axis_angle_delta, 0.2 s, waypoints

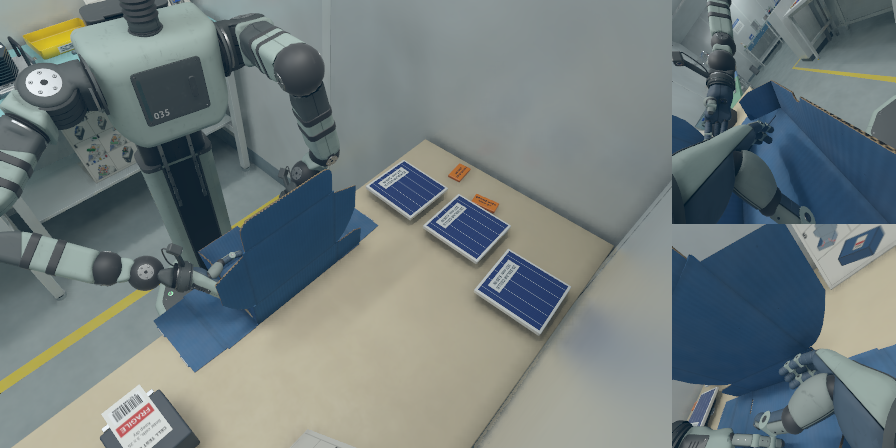R 437 -25 914, -16 98 -9, 88 9 -47, 54, tips 13 6 105, 17 72 106, 4 73 105, -6 67 102. L 346 86 835, -2 -2 -100, -17 99 -2, 81, tips 13 29 91, 18 -110 90, 2 -102 96, -11 -111 87. Base. Camera 991 -182 1710, -53 37 -76, 56 83 2

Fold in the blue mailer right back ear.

right position: -0.3 0.0 -1.1; rotation: 0.29 0.95 0.11 2.1; gripper: 5.4; thumb: 0.0 0.0 0.0; index: 0.0 0.0 -0.1; middle: 0.0 0.0 0.0; ring: -0.7 0.9 -0.1
left position: -3.4 -1.3 3.1; rotation: -0.44 0.66 -0.61 3.2; thumb: 0.0 0.1 -0.1; index: 0.0 0.0 0.0; middle: 0.1 -0.8 -0.5
base: 0.0 0.0 0.0
